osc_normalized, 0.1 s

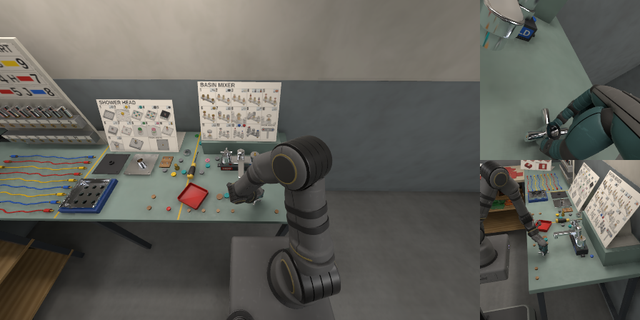R 361 85 829, 0 0 -100, 55 -84 0, 9, tips 13 22 104, 14 52 105, 6 37 57. Base. Head 0 50. Camera 17 159 1527, 64 0 -77, 0 -100 0

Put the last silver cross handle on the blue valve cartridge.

[-0.001, 0.000, 0.039, 0.000, 0.000, 0.000, 1.00, 0.000, 0.000, 0.000, 0.000, 0.000, 0.000, 0.000, 0.000, -0.009, 0.000, 0.000, 0.000, 0.000, 0.000]
